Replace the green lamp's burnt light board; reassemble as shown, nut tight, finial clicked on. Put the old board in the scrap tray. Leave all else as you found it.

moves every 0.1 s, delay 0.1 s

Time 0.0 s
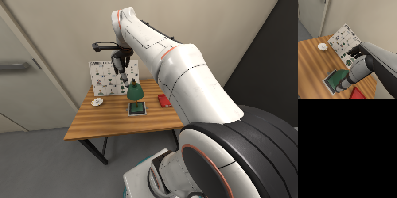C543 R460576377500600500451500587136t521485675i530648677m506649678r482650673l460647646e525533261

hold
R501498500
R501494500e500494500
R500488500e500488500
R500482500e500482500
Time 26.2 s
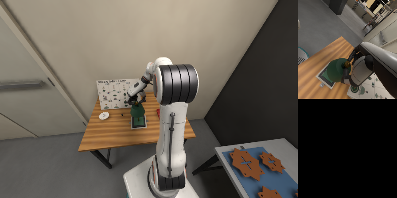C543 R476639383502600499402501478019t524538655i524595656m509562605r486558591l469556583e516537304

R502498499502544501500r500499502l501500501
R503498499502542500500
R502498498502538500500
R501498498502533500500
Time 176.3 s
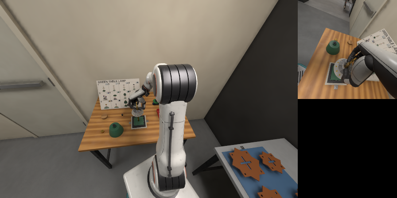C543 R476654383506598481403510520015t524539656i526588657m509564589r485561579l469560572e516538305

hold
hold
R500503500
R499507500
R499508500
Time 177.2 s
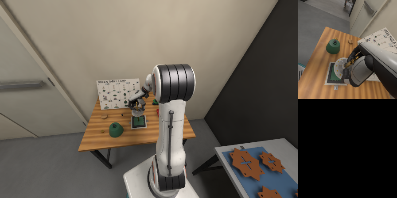C543 R475657383506598481403510520015t524539655i525588657m509564589r485561579l469560572e516538306

hold
R500502499
R500505499
R501504499
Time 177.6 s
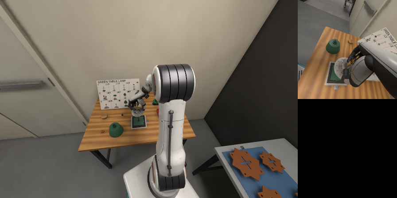C543 R475658383506598482403510520015t524539655i525588657m509564589r485561579l469560572e516538307

hold
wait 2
Rt500505498i501495498
Rt499500500i500499500
Rt500499500i500501500
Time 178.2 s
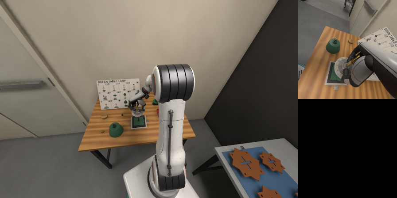C543 R475659383506598482403510520016t524539655i525588657m509564589r485561579l469560572e515539307

Rt500498500i500502500
R500500500t500497500i500503500
Rt500497500i500503500
Rt499491502i499511500m500499506r500498505l501497503
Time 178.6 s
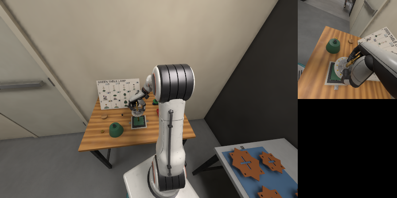C543 R475659383506598482403510520019t524537655i525590657m509564589r485561579l469560572e515539307

Rt498491502i498512499m500499508l500498504
Rt499495502i498511499m500499508r500498510l501497508
Rt500502498i498507499m499500509r500499507l500499505
R500496499m499499508r500500505
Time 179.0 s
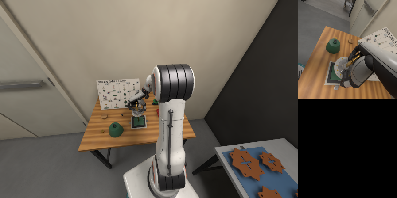C543 R475659383506598482403510520033t523529657i523603656m509563597r486558587l469556579e515539307

R500490499t501503497i500499500m500499506r500500503l501500502
R501480499t500502499i500496501m500499503r500500503l501500502
R501472499l501500502
R500464499m500500501r500499502l500500502
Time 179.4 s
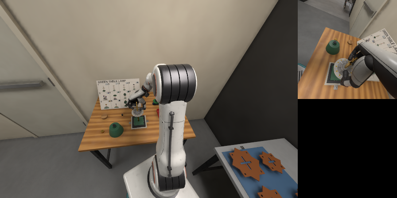C543 R475653383506598482403510520028t523532654i523602656m509561605r486558592l469556582e516538305

R500457499i500499500l500500502
R500453499
R500453500l501499501
R500460500
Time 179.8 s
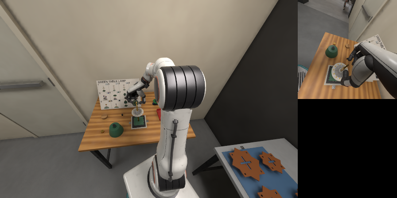C543 R475635383506598482403509520027t523533655i523601657m509561605r486557594l469556584e517535297

R500469499
R500481499
hold
R500499500
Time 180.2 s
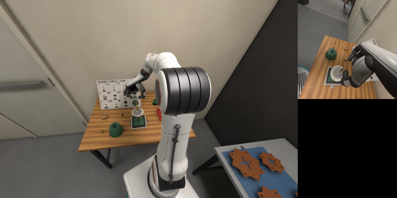C543 R475623383506598482403510521027t523533655i523601657m509561605r486557594l470555584e517534293

hold
hold
R501499499t500499501i500501502m500500501
Rt501492511i500511513m499501516
Rt501475521i503529521m498513545
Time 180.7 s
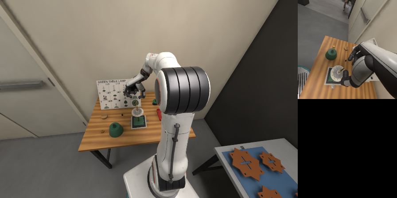C543 R475623383506598482403510520027t523533655i523601657m509561606r486557594l470555584e517534294

Rt499460520i509541517m499554566
Rt498461509i507534506m501583553
Ri508517500m502562527
Ri504505499m502535503
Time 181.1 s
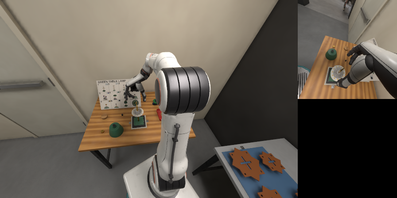C543 R475623383506598482403510520111t522494678i530644678m507609674r486557594l470555584e517534294

Rm501514499
hold
hold
hold
